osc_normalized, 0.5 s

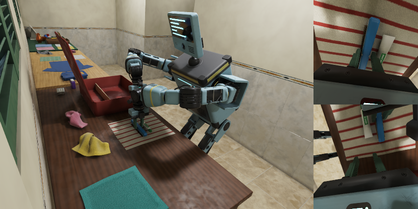R 447 -116 110, 0 26 -97, 100 2 0, 41. L 518 10 29, -1 -1 -100, -100 1 1, 32. Base. Camera 956 843 654, -50 -74 -45, -85 53 6

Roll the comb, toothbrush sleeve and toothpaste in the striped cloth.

[0.000, 0.000, 0.000, 0.000, 0.000, 0.000, 0.25, 0.005, 0.011, 0.136, -0.061, 0.008, 0.000, 0.27, 0.000, 0.000, 0.000]
